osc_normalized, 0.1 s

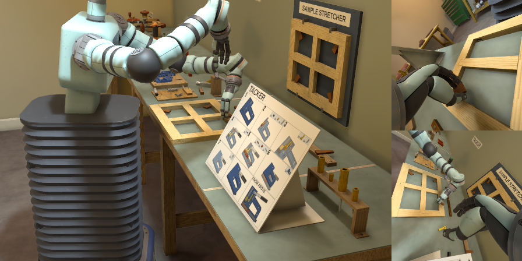R 479 -219 317, -5 2 -100, 44 90 0, 43, tips 13 11 105, 18 67 105, 3 67 105. L 527 7 56, -2 -1 -100, 30 95 -1, 16, tips 12 -25 104, 19 -55 105, 4 -54 105. Base. Camera 350 -1730 693, 3 93 -37, 100 -3 0

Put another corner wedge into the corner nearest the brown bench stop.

[0.094, 0.117, -0.010, 0.009, 0.034, 0.029, -0.04, 0.000, 0.000, 0.000, -0.003, -0.009, 0.000, -0.006, -0.009, 0.000, -0.052, -0.023, -0.010, -0.002, -0.008, 0.004, 0.97, 0.000, 0.000, 0.000, -0.001, -0.014, 0.005, 0.000, 0.000, 0.000, 0.000, 0.000, 0.000]
